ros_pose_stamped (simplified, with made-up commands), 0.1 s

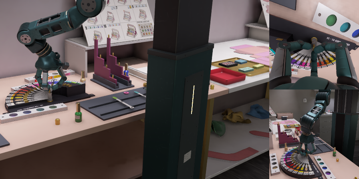R 380 146 53, 2 -1 -100, 41 91 -1, 13, tips 0 -18 136, 8 4 127, -15 9 137. Base. Camera -746 1039 564, 58 -74 -33, -78 -63 4
pose: {position: {x: 0.3797, y: 0.1457, z: 0.0531}, orientation: {x: 0.210, y: 0.978, z: -0.005, w: 0.009}}
gripper: {position: 0.0127}
thumb: {thumb_x: 0.0000, thumb_y: -0.0177, thumb_z: 0.1361}
index: {index_x: 0.0077, index_y: 0.0045, index_z: 0.1268}
middle: {middle_x: -0.0150, middle_y: 0.0087, middle_z: 0.1365}
base: {forward: 0.0000, left: 0.0000, turn_left: 0.000}

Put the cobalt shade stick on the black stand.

pose: {position: {x: 0.3733, y: 0.1361, z: 0.0700}, orientation: {x: 0.219, y: 0.976, z: 0.007, w: 0.014}}
gripper: {position: 0.0209}
thumb: {thumb_x: 0.0000, thumb_y: -0.0172, thumb_z: 0.1359}
index: {index_x: 0.0187, index_y: 0.0105, index_z: 0.1408}
middle: {middle_x: -0.0147, middle_y: 0.0083, middle_z: 0.1366}
base: {forward: 0.0001, left: 0.0000, turn_left: 0.000}
